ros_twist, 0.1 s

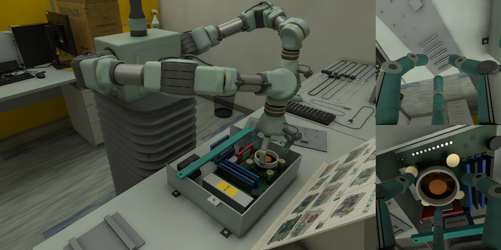R 549 95 95, 1 -1 -100, -71 -70 0, 84, tips 0 -50 146, 43 25 146, -43 25 146. L 449 357 184, 0 -1 -100, 27 -96 1, 39, tips 0 28 147, 24 -14 147, -24 -14 146. Base. Camera 833 -525 587, -62 59 -51, 70 72 -2

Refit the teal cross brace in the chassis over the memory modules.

right_twist: {linear: {x: -0.132, y: -0.095, z: 0.070}, angular: {x: -0.01, y: 0.10, z: -0.80}}
right_gripper: {position: 0.084}
right_thumb: {thumb_x: 0.000, thumb_y: 0.000, thumb_z: 0.000}
right_index: {index_x: 0.000, index_y: 0.000, index_z: 0.000}
right_middle: {middle_x: 0.000, middle_y: 0.000, middle_z: 0.000}
left_twist: {linear: {x: 0.000, y: 0.000, z: 0.000}, angular: {x: 0.00, y: 0.00, z: 0.00}}
left_gripper: {position: 0.040}
left_thumb: {thumb_x: 0.000, thumb_y: 0.000, thumb_z: 0.000}
left_index: {index_x: 0.000, index_y: 0.000, index_z: 0.000}
left_middle: {middle_x: 0.000, middle_y: 0.000, middle_z: 0.000}
cmd_vel: {linear: {x: 0.000, y: 0.000}, angular: {z: 0.00}}
